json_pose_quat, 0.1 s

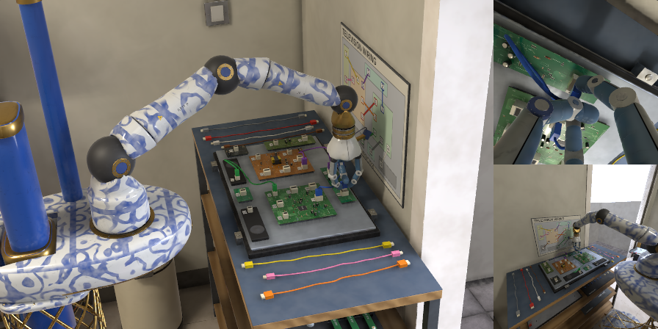R 665 91 71, 2 1 -100, -5 -100 -1, 15, tips 0 17 124, 14 0 149, -14 4 149. Base. Camera 119 -1454 1053, 15 86 -49, 98 -21 -6
{"arm": {"position": [0.665, 0.091, 0.071], "rotation": [0.006, -1.000, 0.027, -0.009], "gripper": 0.015, "thumb": [0.000, 0.017, 0.124], "index": [0.014, 0.000, 0.149], "middle": [-0.014, 0.004, 0.149]}, "base": [0.000, 0.000, 0.000]}

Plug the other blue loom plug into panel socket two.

{"arm": {"position": [0.665, 0.090, 0.068], "rotation": [0.019, -0.998, 0.054, -0.021], "gripper": 0.000, "thumb": [0.000, 0.016, 0.125], "index": [0.002, 0.003, 0.145], "middle": [-0.001, 0.003, 0.144]}}
